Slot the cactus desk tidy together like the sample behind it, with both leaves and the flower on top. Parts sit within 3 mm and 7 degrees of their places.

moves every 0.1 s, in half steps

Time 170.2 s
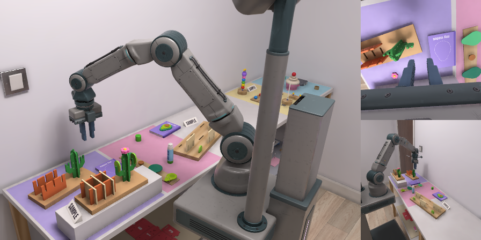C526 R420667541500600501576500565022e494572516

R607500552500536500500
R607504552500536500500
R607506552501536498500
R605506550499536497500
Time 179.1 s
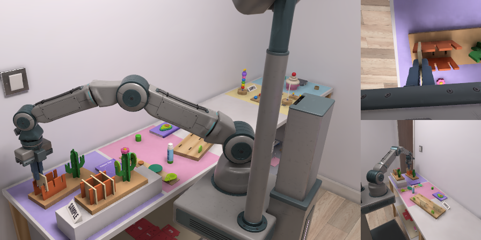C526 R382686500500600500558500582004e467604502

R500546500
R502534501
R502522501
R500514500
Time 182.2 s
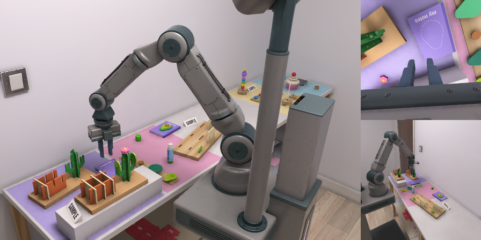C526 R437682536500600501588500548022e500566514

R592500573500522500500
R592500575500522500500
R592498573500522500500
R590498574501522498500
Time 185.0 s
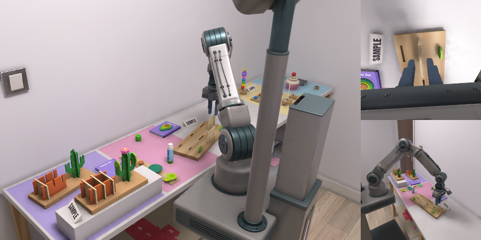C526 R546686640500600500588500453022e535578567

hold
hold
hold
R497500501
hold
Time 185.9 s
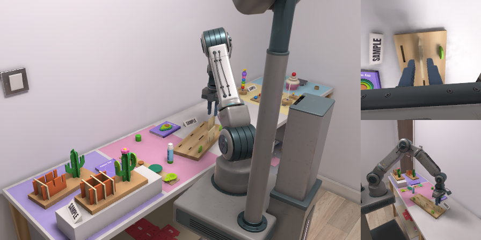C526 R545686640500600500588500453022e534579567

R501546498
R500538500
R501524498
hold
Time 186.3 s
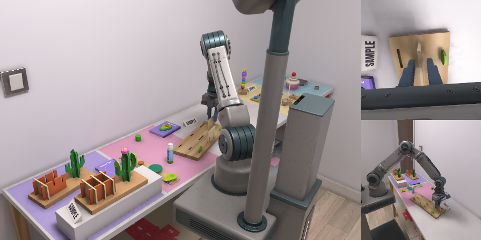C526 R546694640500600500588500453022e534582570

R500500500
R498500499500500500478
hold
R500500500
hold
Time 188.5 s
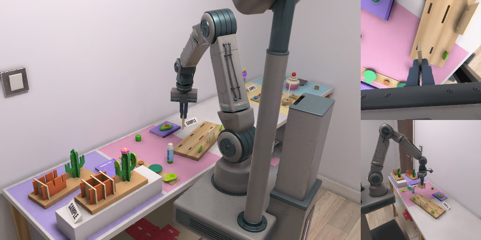C526 R507669592501600501600499492004e532555527

R418484426500476500500
R416484427498476499500
R417486425500478500500
R416484427499480502500
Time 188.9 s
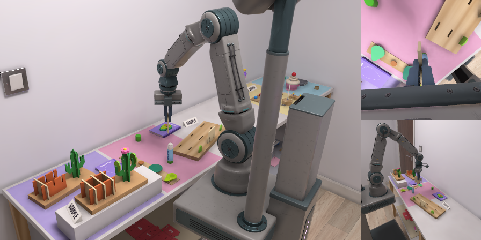C526 R492666579501600500600499507004e532554520

R416486427499478502500
R415488429500478500500
R416488427500478500500
R413488428498478499500
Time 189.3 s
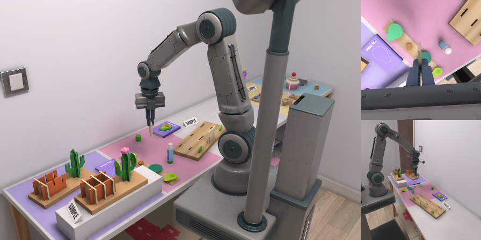C526 R472663562501600501597499524004e529554516

R413488428497478501500
R412490429499478502500
R414490431499478502500
R414492431500476500500
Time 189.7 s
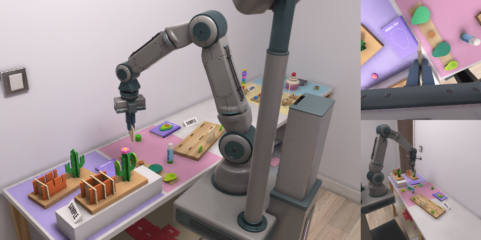C526 R455660548501600500592499539004e522556515

R411494431500476500500
R411494431500478500500
R411494431499478502500
R411498434499478502500
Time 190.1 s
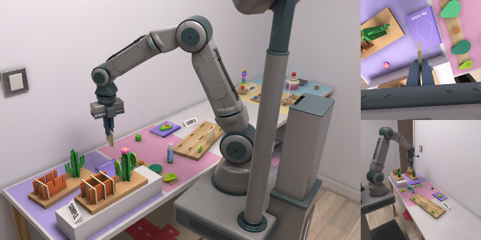C526 R439659536501600500586499551004e511560513

R409500435499478502500
R409502435500478500500
R408504436500478500500
R408510439499478502500
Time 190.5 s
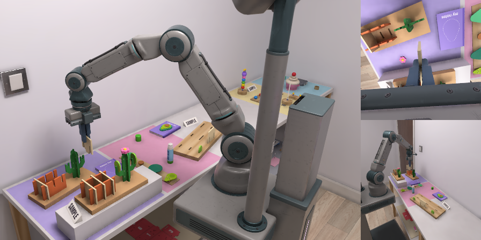C526 R418659521501600500575499566004e498567511

R407516441499478502500
R407524445500478500500
R407532450500478500500
R413550463499480502500
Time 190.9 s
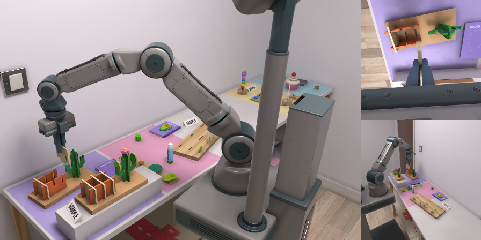C526 R399664509501600500564499577004e483581508

R424564479501484503500
R447564495501490503500
R469554504
R489530507
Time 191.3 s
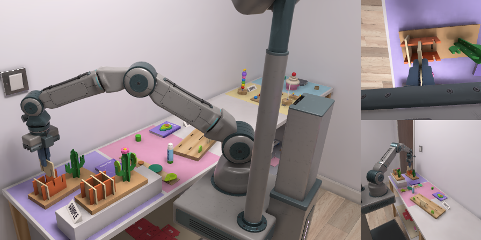C526 R387676507501600501558499582004e472595507

hold
hold
R502500501
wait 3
R502500501
hold
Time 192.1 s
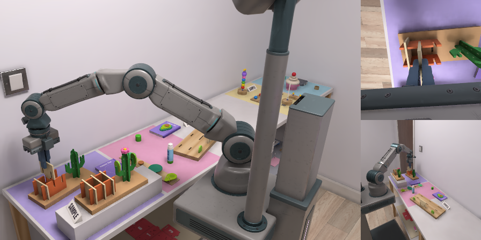C526 R387678507500600501558499582004e472595507

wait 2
R501502498
R503504499
R503506499
R502508501
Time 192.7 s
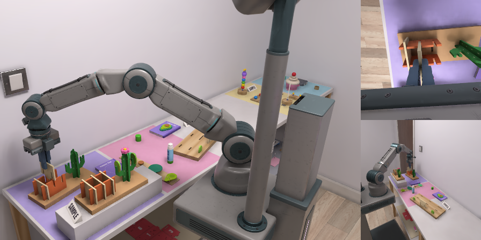C526 R387679507500600501558499582004e472595507

R500514500
R500522500
R500532500
R500540500
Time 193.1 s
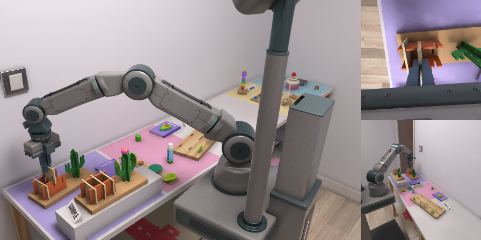C526 R387682507500600501558499582004e471597507

R500546500
R500546500
R500536500
R500522500
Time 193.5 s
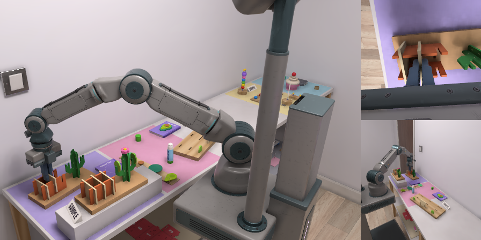C526 R387692507500600501558499582004e469600507

R502514501
R502510501
R500508500
R500508500
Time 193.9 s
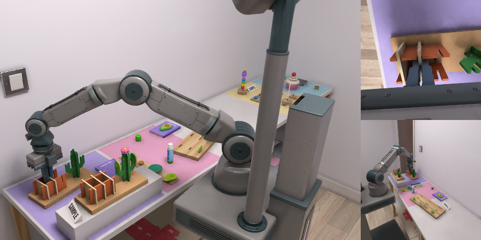C526 R387694507500600500558500582004e468601507

hold
hold
R500500500500500500510
hold
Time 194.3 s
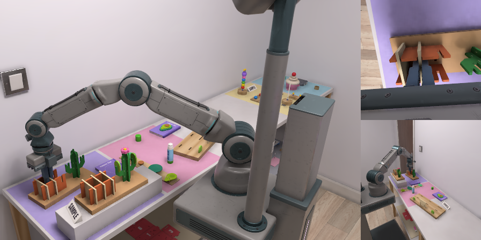C526 R387695507500600501558499582009e468602507

hold
hold
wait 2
R502474501
R508448502500504500508
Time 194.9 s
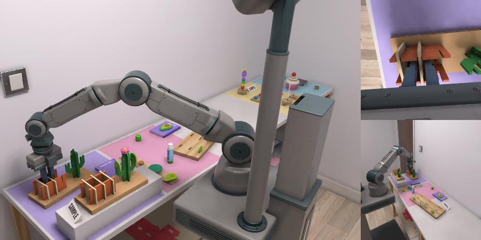C526 R387694507500600501558499582014e468601507

R533432511500512500500
R565438524500520500500
R588452536500524500500
R601468541498524499500
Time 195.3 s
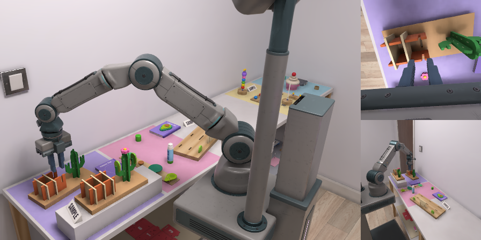C526 R398681511500600501567500574022e478586509

R604482545499524497500
R604488548501524498500
R603492549500526500500
R602494551500526500500
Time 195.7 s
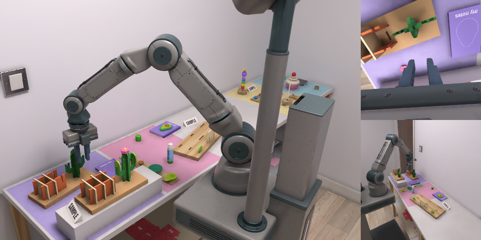C526 R419678521500600500579500561022e493572511

R600496555501524498500
R599496553501524498500
R600498555498524499500
R601498557498526499500
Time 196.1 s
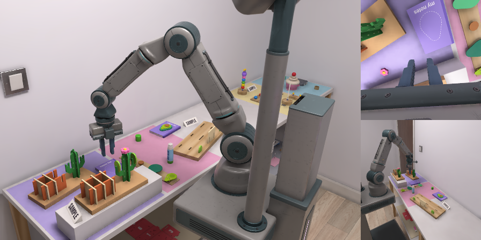C526 R440678531500600500588500547022e505563513

R598500558501526498500
R596502557501524498500
R597502560501524498500
R598502562500524500500
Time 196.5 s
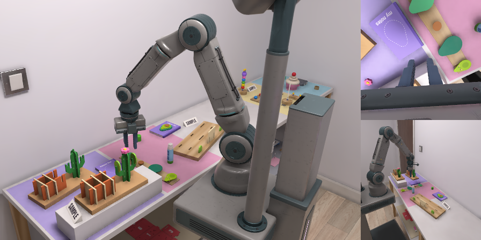C526 R457678542500600500595500533022e516558515

R596502561500526500500
R596502561500524500500
R594502565501524498500
R594502565501524498500
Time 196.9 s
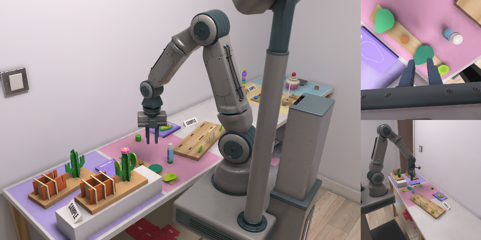C526 R479678556500600500599500514022e525555518

R593504566501526498500
R593504566500526500500
R592504568500524500500
R591504570500524500500
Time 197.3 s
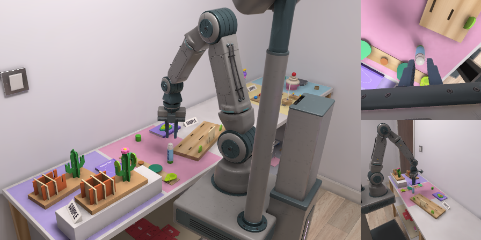C526 R498679569500600500600500496022e531554521

R591506570501524498500
R590506572501526498500
R587506572501526498500
R586506574500524500500
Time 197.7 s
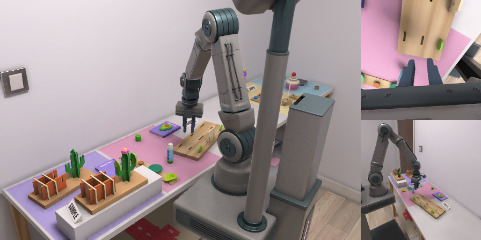C526 R517680583500600500598500478022e533555528

R586506574500524500500
R585508576500526500500
R582512576501524498500
R576514575501522498500
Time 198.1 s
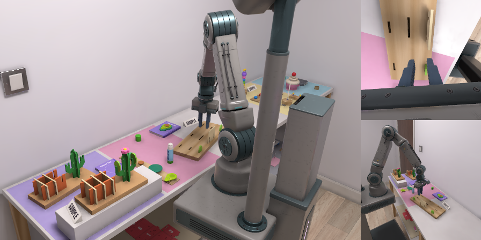C526 R532682597500600500593500463022e535559538

R558520559500518500500
R537524539500514500500
R516518519
R505506508
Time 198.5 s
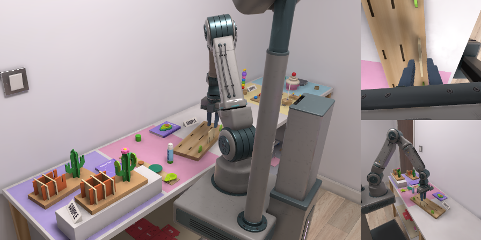C526 R543686608501600499588499453022e535563548

hold
hold
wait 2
R498498499
hold
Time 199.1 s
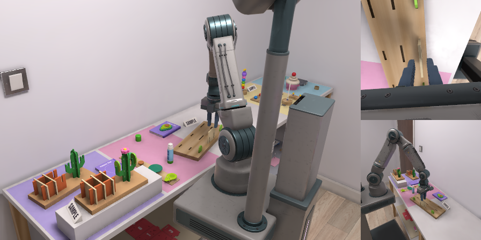C526 R543686608501600500588499453022e535563547

hold
hold
R500518500
R500534500500502500500
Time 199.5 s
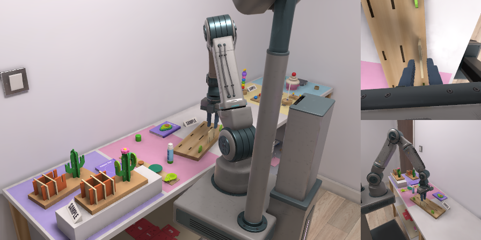C526 R543688607501600500588499453022e535564548

R500544500
R500538500
R501524498
hold
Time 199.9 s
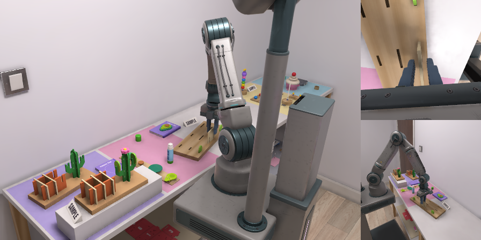C526 R543694607501600500588499452022e534567553

hold
R500500500500500500478
hold
hold
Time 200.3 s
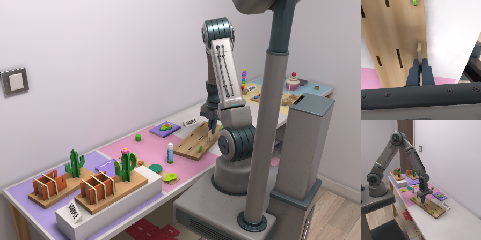C526 R543695607501600500588499452004e534567553

hold
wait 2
R500474496
R501446487500498500500
R494422468500492500500
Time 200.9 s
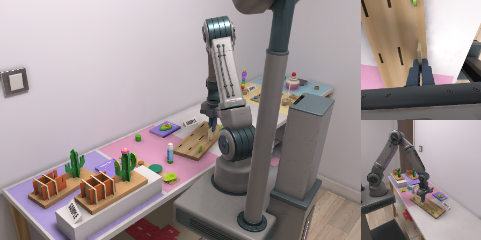C526 R543690607501600500588499452004e535564549

R481416451500486500500
R459424437500480500500
R442436427500476500500
R427452424498474499500
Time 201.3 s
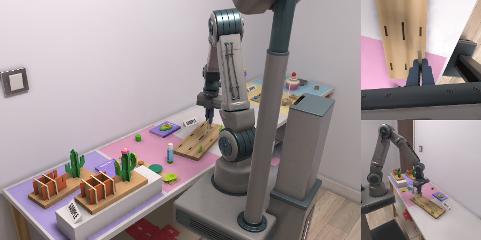C526 R535674595500600501593500464004e539555530

R420464427498474499500
R414474431500472500500
R411478431499472502500
R409482430499474502500
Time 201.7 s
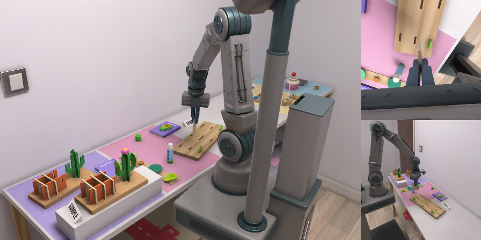C526 R521669582501600501598499480004e542552518

R408486432500474500500
R407488434500474500500
R404490434497474501500
R404492434497474501500
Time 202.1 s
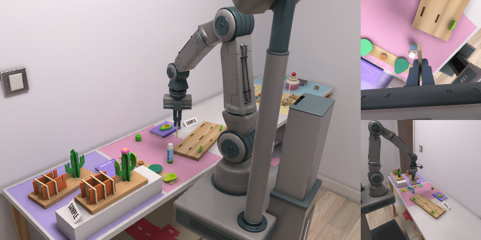C526 R502666568501600501600499498004e541551513

R403494436499472502500
R405494437500472500500
R404496439500474500500
R402498438499474502500
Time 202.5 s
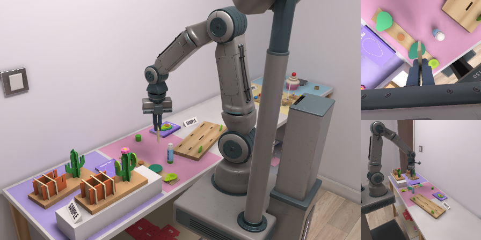C526 R480664554501600501598499520004e535552512

R402498438499474502500
R403498440499472502500
R400500441499474502500
R400502441499474502500
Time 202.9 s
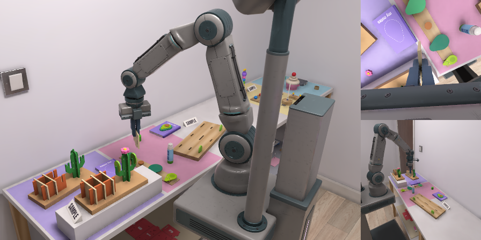C526 R460664542501600500593499538004e525554513

R402502442500474500500
R401502444500472500500
R400504445500474500500
R398506444499474502500
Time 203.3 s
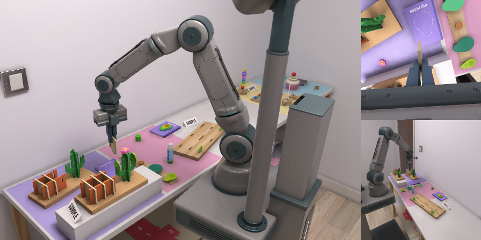C526 R439665530501600500584499554004e512560513

R397506446499474502500e430540506
R398508449499474502500
R397510453499474502500
R396514455500472500500
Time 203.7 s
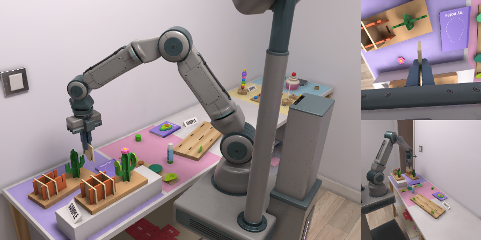C526 R418666520501600500573499569004e497569514

R396520459500474500500
R397530469499476502500
R404538481501480503500
R428544498501488503500
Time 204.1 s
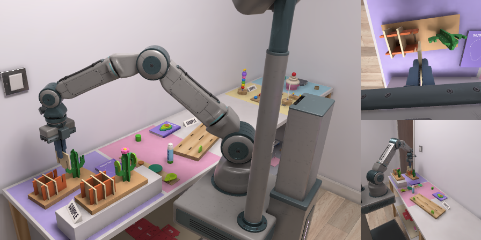C526 R398672513501600500560499580004e480584512

R455542508
R482526510
hold
R502500501500500500500
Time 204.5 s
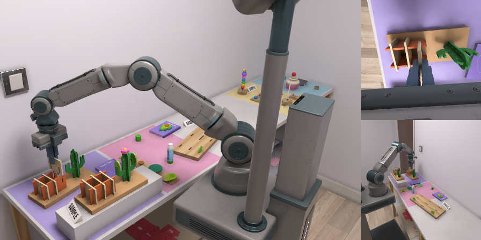C526 R392678514500600500558500581004e475591513

hold
hold
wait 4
R503498499
hold
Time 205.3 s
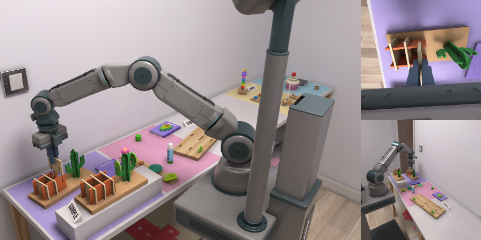C526 R392678514501600500558499581004e475591513

hold
hold
R499508502
R499514502
